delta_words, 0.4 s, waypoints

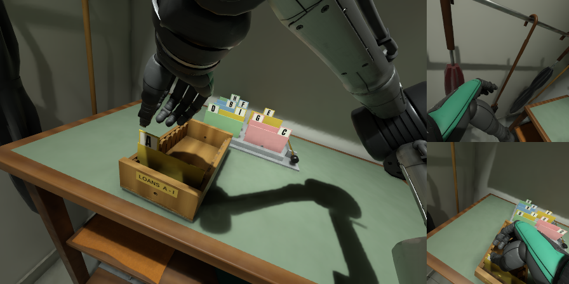R -71 116 239, -36 93 11, 17 -5 98, 14, tips 15 32 124, 21 62 126, 4 61 125, -13 62 122, -27 64 109. L -362 -34 -114, 25 63 73, 95 -1 -31, 96, tips 15 12 123, 21 -106 124, 4 -106 125, -13 -107 122, -28 -104 102. Base. Head -33 9. Camera 260, 13 50 86, 97 -24 0

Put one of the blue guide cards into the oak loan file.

R right 67 up 14 away 129 cw 1 tipright 1 close 1t500501500i500501499m500500500r500500500l500499500 L right 0 B500500500 E501500
